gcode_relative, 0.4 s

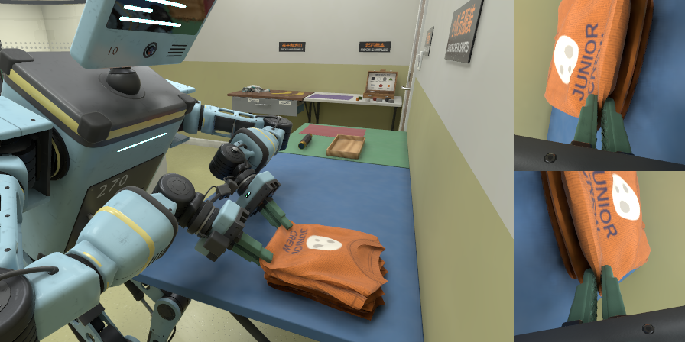R 516 -101 67, 80 21 -56, 57 -1 82, 7. L 518 31 65, 79 -24 -56, -57 2 -82, 7. Base. Camera 687 -586 439, -34 87 -35, 93 36 0

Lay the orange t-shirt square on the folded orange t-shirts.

T1 G91 G1 X-2.5 Y-1.0 Z-2.2 A-0.1 B-0.2 C-0.3 S6.0
T2 G91 G1 X-1.6 Y-0.6 Z-1.3 A0.0 B0.0 C-0.7 S5.1
